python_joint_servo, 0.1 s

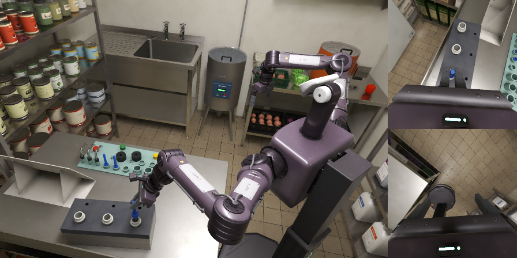R joints -35 144 46 99 -79 40 139, 483 -241 355, 0 0 -100, 0 -100 0, 110. L joints 57 124 -61 125 -68 -18 159, 305 605 261, 27 51 -82, 89 -46 0, 11. Torso joints 749. Base. Camera -270 779 1109, 62 -47 -63, -57 -82 6
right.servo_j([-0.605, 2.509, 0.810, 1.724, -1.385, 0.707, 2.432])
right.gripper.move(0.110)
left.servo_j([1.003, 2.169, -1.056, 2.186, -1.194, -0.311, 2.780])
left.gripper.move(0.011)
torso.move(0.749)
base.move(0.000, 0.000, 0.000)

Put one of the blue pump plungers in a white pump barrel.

right.servo_j([-0.605, 2.508, 0.810, 1.725, -1.384, 0.706, 2.432])
left.servo_j([1.001, 2.171, -1.063, 2.184, -1.192, -0.309, 2.781])
left.gripper.move(0.007)
